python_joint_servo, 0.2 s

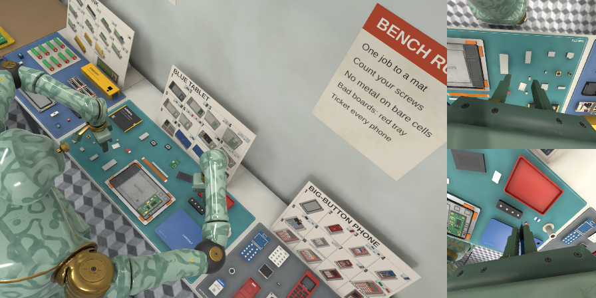R joints 79 33 -70 85 123 -136 -126, 529 -221 103, -12 -12 -99, 71 -71 0, 11. L joints 85 52 -89 123 110 -104 93, 406 210 85, 0 0 -100, 18 98 0, 43. Torso joints 293. Base. Camera 57 -499 1282, 48 27 -84, 68 -72 15
right.servo_j([1.373, 0.575, -1.216, 1.475, 2.152, -2.370, -2.206])
right.gripper.move(0.011)
left.servo_j([1.479, 0.915, -1.546, 2.140, 1.924, -1.823, 1.621])
left.gripper.move(0.043)
torso.move(0.293)
base.move(0.000, 0.000, 0.000)

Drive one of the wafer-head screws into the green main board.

right.servo_j([1.306, 0.467, -1.179, 1.518, 2.057, -2.428, -2.512])
right.gripper.move(0.000)
